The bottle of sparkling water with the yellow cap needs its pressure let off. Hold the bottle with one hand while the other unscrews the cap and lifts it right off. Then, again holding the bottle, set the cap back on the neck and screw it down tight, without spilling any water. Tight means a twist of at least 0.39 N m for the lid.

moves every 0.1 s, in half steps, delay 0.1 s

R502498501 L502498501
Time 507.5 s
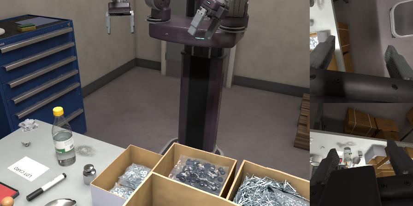C527 R465580576503590456600497500094e499473620 L543568513457590504569530565094e585471562

R502502501 L502502501
R500514500e500516500 L500514500e500516500
R500530500e502532501 L500530500e500532500
R502542501e500542500 L502540501e500540500
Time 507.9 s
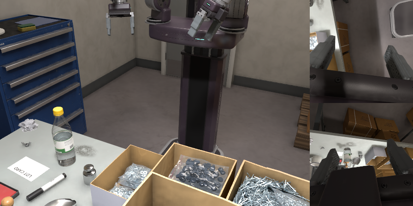C527 R465583576503590456600497500094e499474620 L543570513457590504569530565094e585473562

R502550501e491544495 L502550501e498542495
R499548502e491544495 L501550503e498544495
R499542502e500542500 L499542502e500542500
R500540500e502542501 L500540500e500540500
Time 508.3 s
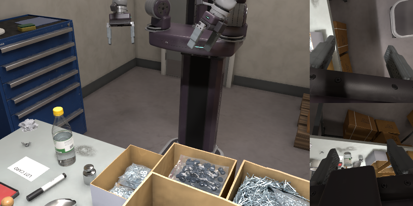C527 R465593576503590456600497500094e498484619 L543581513457590504569530565094e585482561

R502538501e500540500 L502538501e500540500
R502536501e502538501 L502536501e501540503
R502538501e500540500 L502538501e501540503
R502540501e500540500 L501540503e500540500
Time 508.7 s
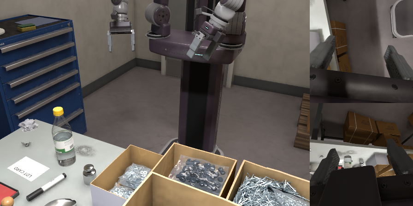C527 R465601576503590456600497500094e498493619 L543589513457590504569530565094e585491561

R499538502e502540501 L499538502e500540500
R499530502e507538504 L500530500e502538505
R502518501e511528505 L502518501e503530508
hold
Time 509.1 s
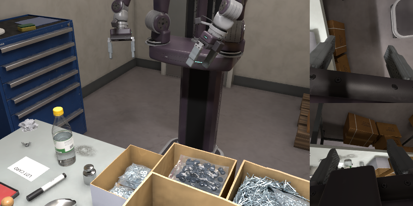C527 R465610576503590456600497500094e499501620 L543597513457590504569530565094e585500561

hold
hold
hold
hold
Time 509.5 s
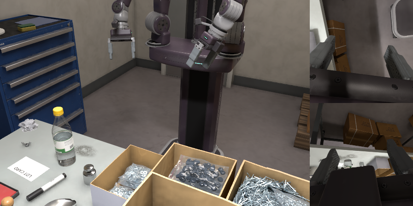C527 R465610576503590456600497500094e500503620 L543598513457590504569530565094e585501562

R499502493506486505500 L493498496492516498497
R495506484512470511500 L481498493483534498494
R488510474518454518500 L471498487476552499500
R489512465519442525500 L465498485471566496500
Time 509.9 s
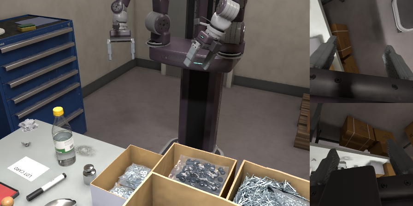C527 R464611573504593463599502516094e498503618 L540597512458591504580534549088e584502561

R484512456520434532500 L459496484466576496500
R481514450520432535500 L455496482463582497495
R477516439514428539500 L454496481462584496500
R473516426506430541500 L453496478462584496497
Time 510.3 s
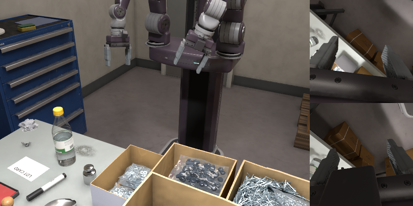C527 R460614562495597478576518563094e493504609 L531597508464593503592536486083e579503557

R470518409492440543500 L454494479463584497500
R466520391475450545500 L452494480463584497497
R463520383463458546500 L452494480462584494500
R464518381459460546500 L452494480462584494497
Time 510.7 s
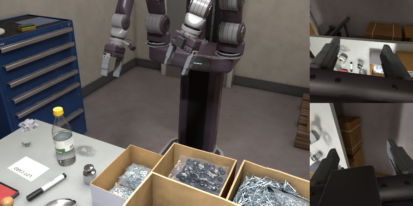C527 R454618544478592467537540584094e489509596 L521596504467595499569523431077e573506554

R467516387469452552500 L450494479462584494500
R471516398487444556500 L448494478462584492497
R471516407499444560500 L451494477462584492500
R471518411504444563500 L451494477462584490500
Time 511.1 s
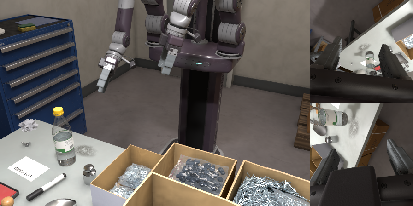C527 R446623516465569437479560577094e483520582 L509595498471595491504492400071e567508551

R469516415506448568500 L448494478462584490500
R467516414505450570500 L446494477461584489495
R467516414505456570500 L447494476460582486500
R467516418504462572500 L449492477461580485497
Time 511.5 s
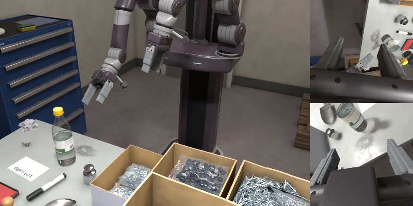C527 R440628495461553425427532560094e479534570 L497594492471594483443468424066e560512548

R468514426500472558500 L454492479466570487500
R472514436496484538500 L461494485471558490497
R476510454494494521500 L473496491478542491500
R481506470493500510500 L483496494485528495500
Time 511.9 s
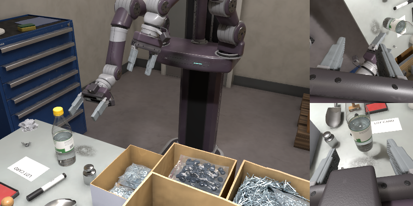C527 R435631478459538417411501545094e476550561 L487594488470592475412463470060e554516546

R488502487 L493496496492514498500
hold
hold
hold
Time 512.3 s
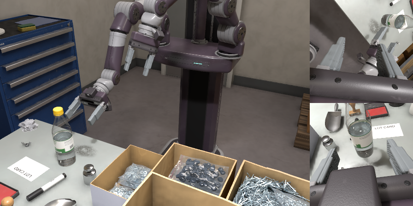C527 R433632475458535416411500545094e475555559 L485593487469591473409464481060e552517546

L502498501500500500500
hold
hold
R501496503
hold
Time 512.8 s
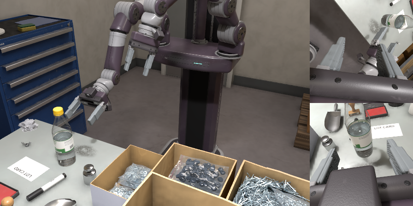C527 R432632476458535416411500545094e475555559 L485593487470591473409464481060e552517546

hold
hold
R493504483 L502498501498504499500
R483512462 L502498501496510498500
R473520442 L502498501496516496500
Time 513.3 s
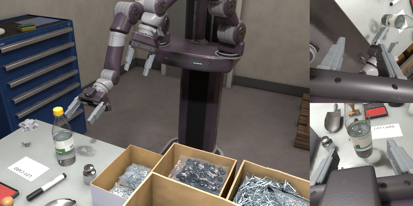C527 R432632474458535416411500545094e474556559 L485593487469591473408464482060e552517546

R468524430499498502500 L502498501494520495500
R469524433 L501500503492520494500
R472520441 L503500504492520494500
R479514453 L503496504492522494500
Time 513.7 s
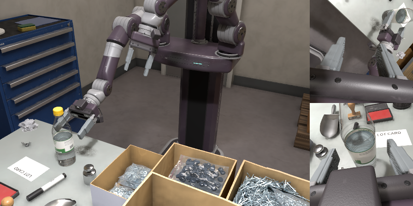C527 R425638460458534416410500545094e472571554 L485594487469591473406467496060e552517546

R485510468500500500486 L502496501492522494500
R492506480 L502498501492522494500
R496502491499500502474 L502500501495520493500
R499498497 L504498502496516496500
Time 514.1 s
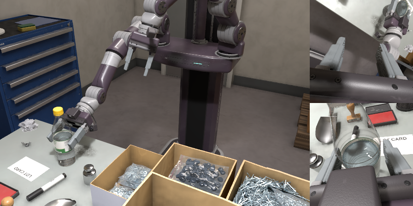C527 R421641452458535416410500545080e472585553 L485593487469591473405472512060e552517546

L504498502496512498500
L502498501498506499500
hold
R502498501500502500496
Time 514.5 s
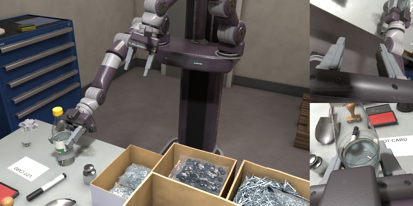C527 R421641451458534416410499544062e472586553 L485593487469591473406475524060e553517546

hold
hold
hold
hold
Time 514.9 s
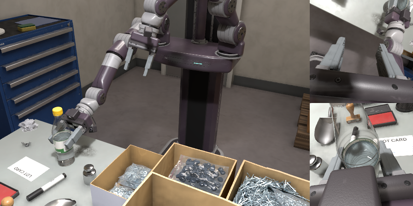C527 R421641451457534416411499545061e472586553 L485593487469591473406475524060e552517546

L503498504
hold
L504496502
hold
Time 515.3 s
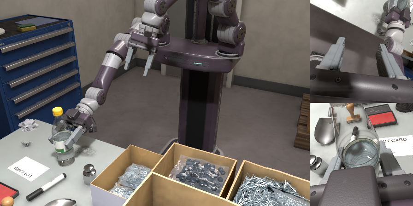C527 R421641451457534416411499545061e472586553 L485593487469591473406475524060e553517546

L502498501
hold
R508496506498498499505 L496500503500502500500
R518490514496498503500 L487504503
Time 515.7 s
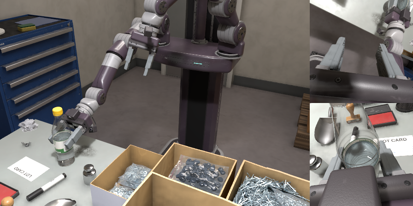C527 R421641451457534416411499545061e472586553 L485593487469591473406475524060e553517546

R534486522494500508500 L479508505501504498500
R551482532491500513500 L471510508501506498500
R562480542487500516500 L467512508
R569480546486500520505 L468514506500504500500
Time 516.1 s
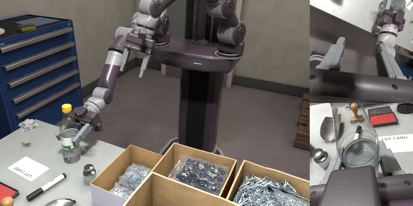C527 R428640456456528415411497545062e475578553 L480595488470592475406476526060e549520545

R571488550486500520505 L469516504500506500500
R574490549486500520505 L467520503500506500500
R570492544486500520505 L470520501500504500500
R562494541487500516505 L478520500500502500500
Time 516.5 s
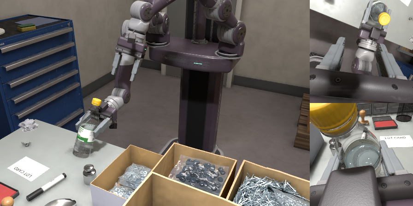C527 R443637466453513412412489545067e482572552 L473599488470592476407477530060e543526543

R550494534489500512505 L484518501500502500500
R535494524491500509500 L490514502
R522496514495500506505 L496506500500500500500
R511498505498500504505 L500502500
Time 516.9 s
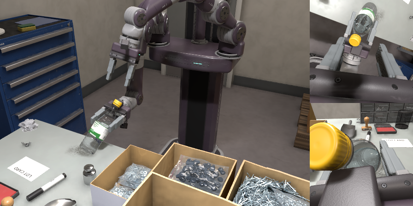C527 R453637474453501412413484546067e488573552 L469604488470593477408477531060e540530542

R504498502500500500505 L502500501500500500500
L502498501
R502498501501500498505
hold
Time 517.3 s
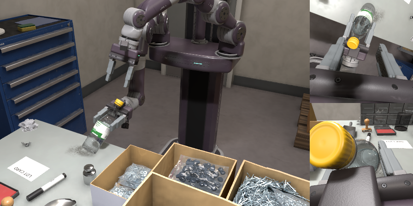C527 R454637474452500412413483547063e489574552 L468604488470593477408478531060e539531541

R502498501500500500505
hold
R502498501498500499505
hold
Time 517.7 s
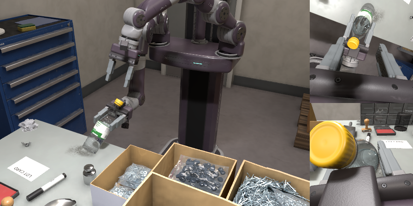C527 R454637474452500412413483547060e489574552 L468604488470593477408478531060e539531541

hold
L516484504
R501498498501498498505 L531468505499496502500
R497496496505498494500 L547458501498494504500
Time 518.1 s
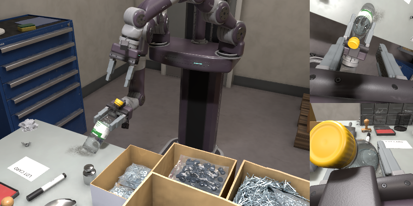C527 R454637475452500412414483547060e489574552 L469603488470593477408478531060e540530542

R493494492508500488500 L559454498499494502500
R487492487514500482500 L569458497499492502500
R481490484517500480500 L570464495499490502500
R480490483518500478500 L557474493498490499500
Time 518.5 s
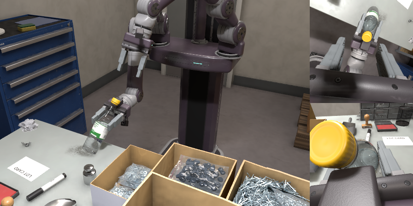C527 R453636473453507412412486546059e488568552 L479595488469592475407476527060e550519546

R478490482521500477500 L541482494
R476492481522500475500 L521490497500496500500
R474492480520500474500 L508496502
R476494481521500477500
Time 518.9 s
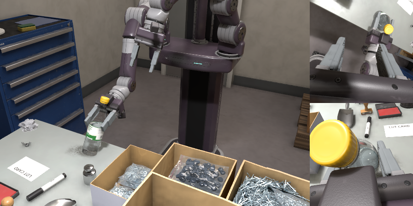C527 R447635468457533416410496544059e485559554 L490590486470591472406475522060e556514548

R476498481520500479500
R479502480519500476500
R481502484518500478500
R487502487515500483500
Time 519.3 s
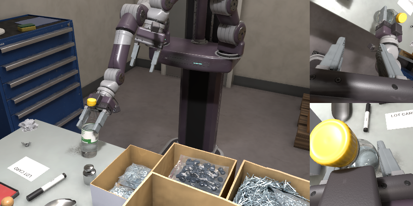C527 R442636463466554423411506544059e480557555 L490590486470591472405475521060e556514548

R489502490511500488500
R490500493506500492500
R492498498504500496500
R496498503
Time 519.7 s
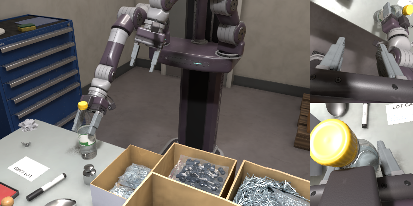C527 R439637460471564429412511545059e478559554 L490590486470591472405476521060e556514548

hold
hold
hold
R502500501501500498527
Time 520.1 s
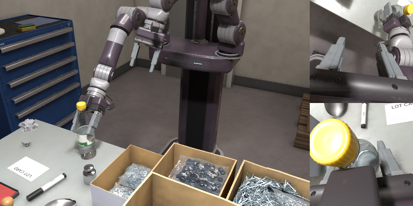C527 R438637460472565429412511546059e477559553 L490590486470591472405476521060e556514548

hold
hold
hold
R504498500497498501500
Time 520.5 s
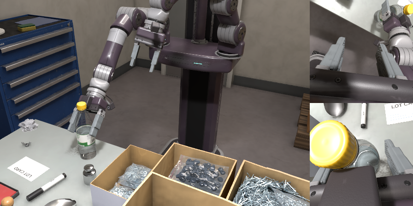C527 R438637460472565430412511546086e477559553 L490590486470591472405476521060e556514548

R504500502496498504500
R502504505494500508500e504518509 Le497502496
R502504505490500511500
R503506504484500514500e510526507 Le500502496
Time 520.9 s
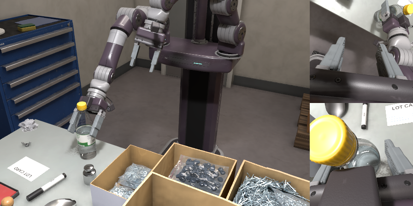C527 R438638460471562428411510545086e477561554 L490590486470591472405476521060e556514548

R501510503478502520500
R497510501477502524500
R496510500478502522495
R496508498482500518500
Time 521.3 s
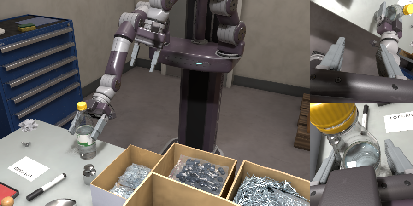C527 R438640460462547420411504545086e479566554 L491590486470591472405476521060e556514548

R498504499487500512500
hold
R502496501496500503500
R502496501499500502500
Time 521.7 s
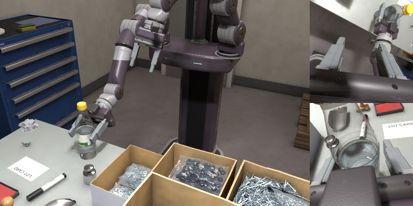C527 R437641460458535416411501545081e480572554 L490590486470591472405476521060e556514548

R502498501
R502498501
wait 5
R504496502
hold
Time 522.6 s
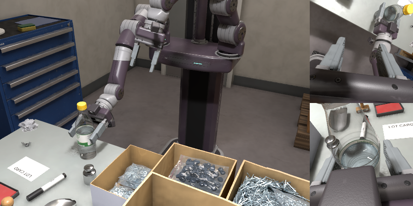C527 R437641460458534416411500545081e480572554 L490590486470591472405476521060e556514548

hold
R502498501500500500495
hold
hold
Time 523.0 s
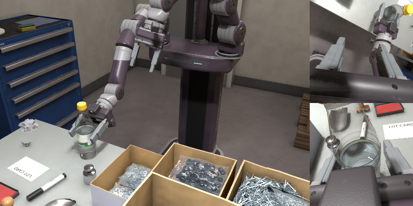C527 R438641460458534416411500545081e480572554 L490590486470591472405476521060e556514548

R499498502500500500495
hold
R501498503500500500495
hold
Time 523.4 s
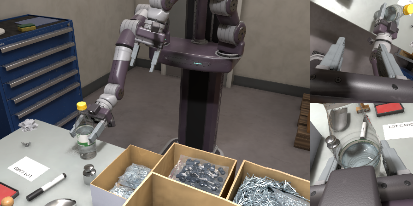C527 R438641459458535416411500545071e480572554 L490590486470591472405476521060e556514548

R502498501500500500495
hold
R502498501500500500495
hold
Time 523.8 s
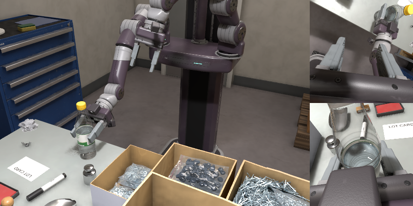C527 R438641459458535416411500545064e480572554 L490590486470591472405476521060e556514548

R501498503
R501498503500500500495
hold
hold
